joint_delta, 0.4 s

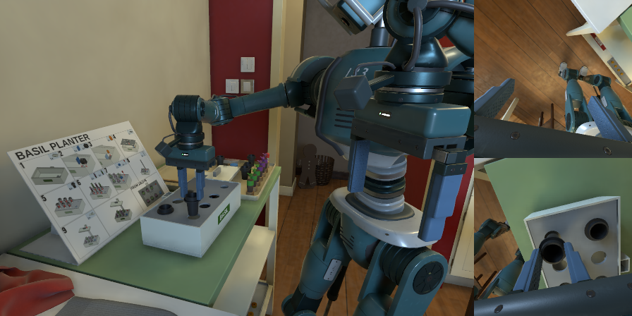R joints 73 26 -74 98 75 -100 13, 450 -76 149, 0 0 -100, 83 -56 0, 34. L joints 98 91 -70 139 113 -108 51, 253 329 293, 0 -1 -100, 0 -100 1, 110. Torso joints 474. Base. Camera 507 589 447, -24 -92 -30, -97 25 0

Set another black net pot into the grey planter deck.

R471505483496471529492497
